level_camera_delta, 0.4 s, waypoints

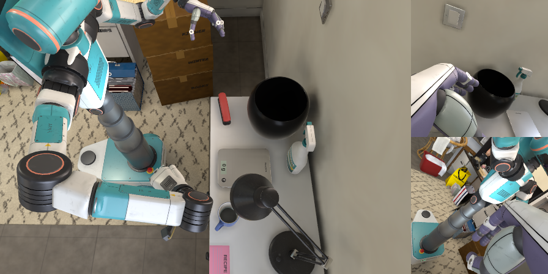R -155 812 212, -9 97 21, -70 -21 68, 19, tips 15 30 121, 21 63 123, 4 65 122, -12 67 120, -28 69 108. L -29 810 781, 12 55 -83, -98 -4 -17, 93, tips 15 10 122, 21 -103 119, 4 -105 123, -13 -106 119, -28 -101 98. Camera 1168, -4 91 41, 100 5 0

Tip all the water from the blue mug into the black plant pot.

R507535500534544511503t500498501i500502500m500501500r500500500l500500500 L496497513
